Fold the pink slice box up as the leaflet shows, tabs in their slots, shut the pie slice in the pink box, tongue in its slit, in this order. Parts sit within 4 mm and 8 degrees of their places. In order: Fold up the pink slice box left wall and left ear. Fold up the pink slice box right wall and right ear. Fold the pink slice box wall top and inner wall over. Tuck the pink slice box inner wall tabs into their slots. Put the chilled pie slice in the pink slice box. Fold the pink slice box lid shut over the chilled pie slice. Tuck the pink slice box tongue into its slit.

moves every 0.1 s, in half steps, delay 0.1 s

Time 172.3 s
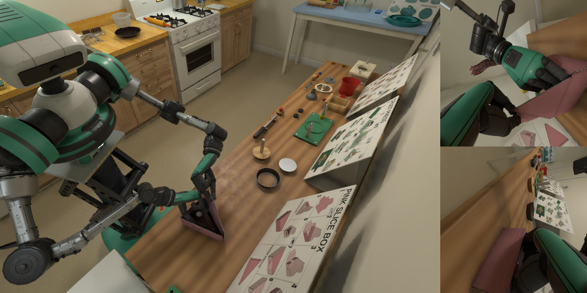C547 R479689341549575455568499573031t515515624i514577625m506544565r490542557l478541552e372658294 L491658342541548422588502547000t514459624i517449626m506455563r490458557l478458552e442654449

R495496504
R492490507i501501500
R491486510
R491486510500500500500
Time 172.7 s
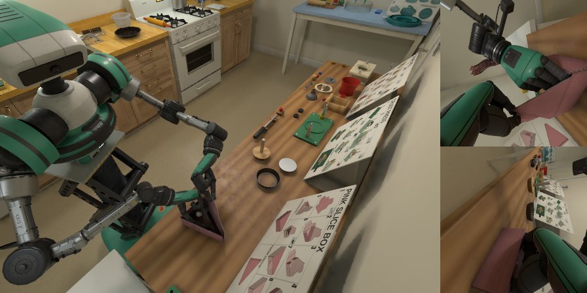C547 R478687341549575455568499573034t515513624i514579625m506544565r490542557l478541552e372658294 L491658343540548422588503547000t514459624i517449626m506455563r490458556l478458551e442654450

R490486508t501501500
R492488507m500499509r500498508l500498506
Rt501506500i501495500l501498507
Rt500510499i501491499m500500504r500500503l501499503
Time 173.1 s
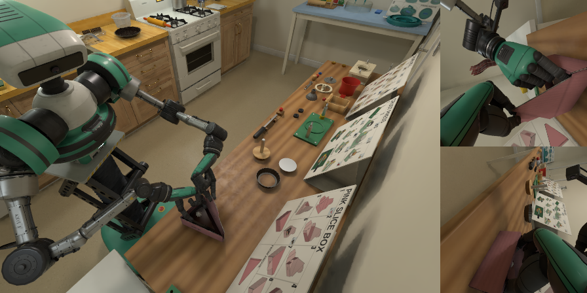C547 R476685343549575455568499573033t515513624i515579625m506543570r490540562l478539555e372658294 L491658343541548422588502547000t514459624i517449626m506455563r490458556l478458551e442654450

Rt500508499i501493499m500500497r500500497l501501498
Rt500498500i500503500m500500497r500500497
Rt500497501i499502501r500500499l500501500
Rt500495501i499504501m500500502r500500502l500500502
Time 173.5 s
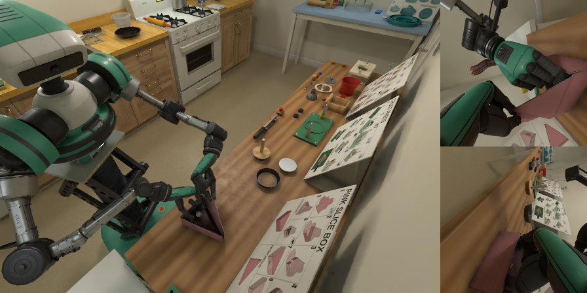C547 R476685343549575455568499573026t515518624i516575625m506543569r490540561l479540555e372658294 L491658343541548422588502547000t514459624i517449626m506455563r490458556l478458551e442654450

hold
R502502499t500498500i500502500m500500503r500500502l500499502
hold
Rt500498500i500501500m500500503r500500502l500500502
Rt501498500r500500502l500500502
Rt501503500i500497500
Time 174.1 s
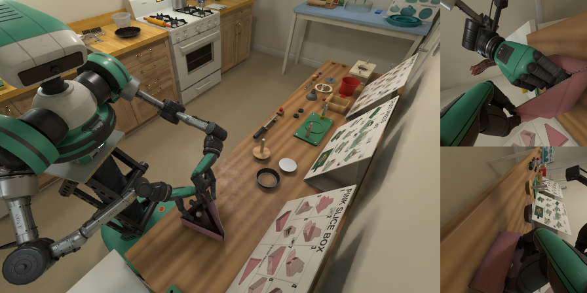C547 R476685343549575455568499573031t514515625i515579626m506543574r490540566l478539559e372658294 L491658343541548422588502547000t514459624i517449626m506455563r490458556l478458551e442654450

Rt500506500i500494500
hold
Ri500494500
Rt501505500i500494500
Rt501505500
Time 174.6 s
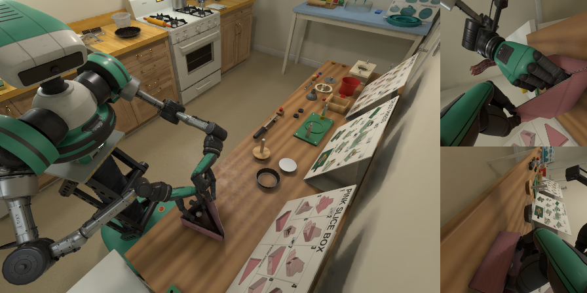C547 R476685343549575455568499573023t514520625i515573626m506543574r490540566l478539560e372658294 L491658343541548422588502547000t514459624i517449626m506455563r490458556l478458551e442654450

Rt501505499i501494499
Rt502514497i502485496m500500497r500500498l501500498
Rt502518495i503480494r500500497
Rt502511498i502487497m500500497r500500497l501500497
Rt501508498i501491498m500500497r500500497
Rt501508499m500500497r500500497l500500498
Rt501506499i501493499m500500497r500500497l500500498 Lt507467482r500499499
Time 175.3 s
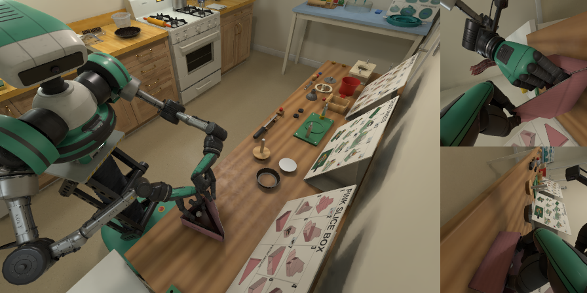C547 R476685343549575455568499573022t514521624i514571626m506543569r490540562l479539556e372658294 L491658343541548422588502547000t514459624i517449626m506455563r490458556l478458551e442654450

Ri501494499m500500497l500500498
Rt501505499m500501498r500501499l500501499
Rm500501500
hold
Rm500500501
hold
R501500497
R505500496
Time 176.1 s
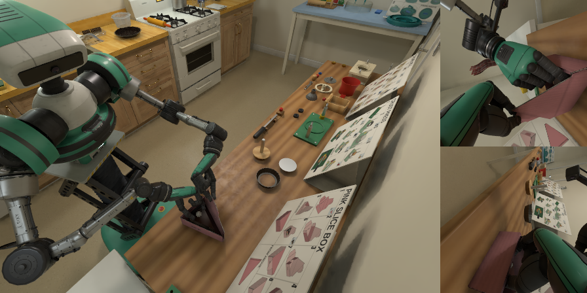C547 R476685343549575455568499573022t514521624i515572626m506544568r490541560l479540554e372658294 L491658343541548422588502547000t515459624i517449626m506455563r490457556l478458551e442654450

R509500495
R509500495
R507500495
hold
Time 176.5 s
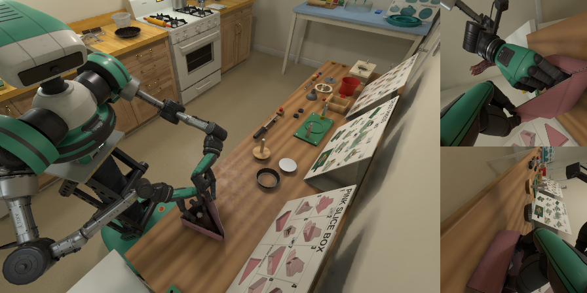C547 R478685342549575455568499573023t514520624i515571626m506544568r490541560l479540554e373658294 L491658342541548422588502547000t515459624i517449626m506455563r490457556l478458551e442654449

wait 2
Rt501505499i501495499m500500501r500500501l500500501
Rt501501500i501499500m500500502r500500502l500500502
Rt500497500i500504500m500499504r500499505l500499504
Rt500496500i500506500m500499504r500499505l500499504
Rt500495500i499507500m500500505r500499503
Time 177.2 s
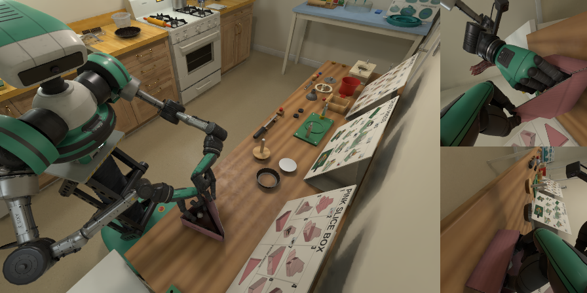C547 R478685342549575455568499573025t515518624i515574625m506543571r490540565l478539558e373658294 L491658342541548422588502547000t515459624i517449626m506455563r490457556l478458551e442654450

Ri500505500r500500502
Rt501497500i500502500
hold
R498496501497500499500i500499500
R494484502493500492500
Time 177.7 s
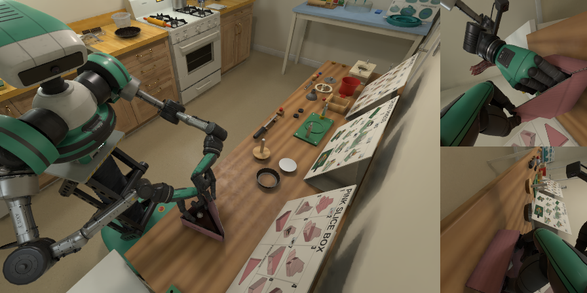C547 R478685342549574455568499573031t515515624i515579625m506543575r490540566l478539559e373658294 L491658343541548422588502547000t515459624i517449626m506455563r490457556l478458551e442654450

R487476500490500489500t500500501
R478474493490500491500t500501500
R466472476
R452470454501500502500
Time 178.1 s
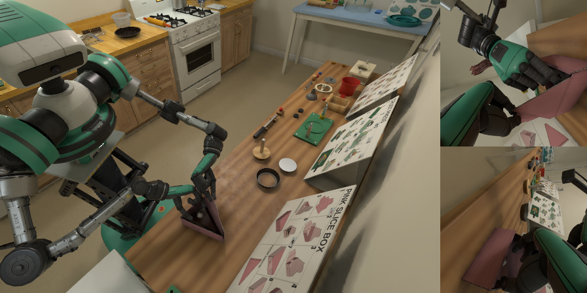C547 R474680341554568450568499573031t515515625i515578626m506544575r490540566l478539559e368656291 L491658343541548422588503547000t515459624i517449626m506455563r490457556l478458551e442654449

R455474450503500503500
R475488471
hold
L503506501
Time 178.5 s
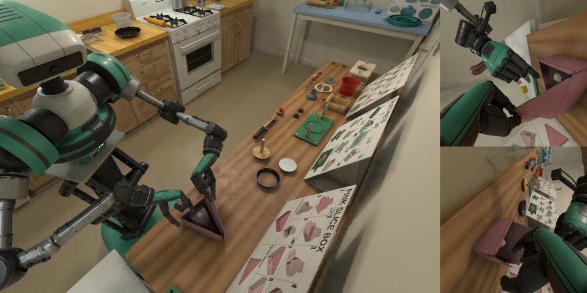C547 R467676333553569451568499573031t515515624i515578626m506544575r490540566l478539559e361649285 L491658342541548422588502547000t515459624i517449626m506455563r490457556l478458551e442654450

hold
R500500500
R499498496503500501500t500498500i500502500
R496486472512504509500t500492500i500508500
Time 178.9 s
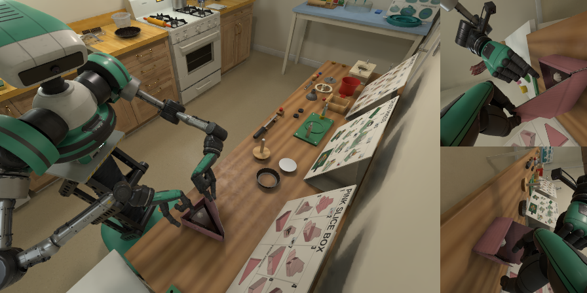C547 R467676333553570451568499573031t515515624i515578626m506544575r490540566l478539559e361648285 L491658343541548422588502547000t515459624i517449626m506455563r490457556l478458551e442654450

R492470443523510517500t500492500i500509500
R489460427529512522500i500506500
R491460427529512522500
R503458442529512522500
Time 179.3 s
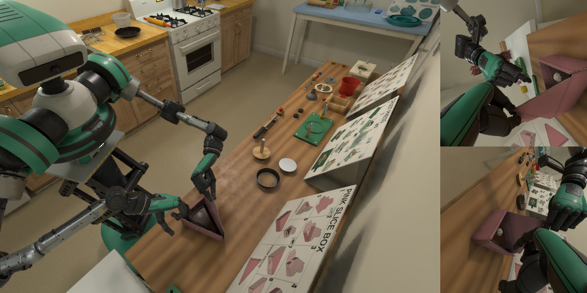C547 R464670322541582461573496568043t515508624i515587626m506544575r490540566l478539559e356636279 L491658342541548422588502547000t515459624i517449626m506455563r490457556l478458551e442654450

R520454461529514522500
R541452483531512523500 L503506501
R558450501531512523500
R565450509529512522500
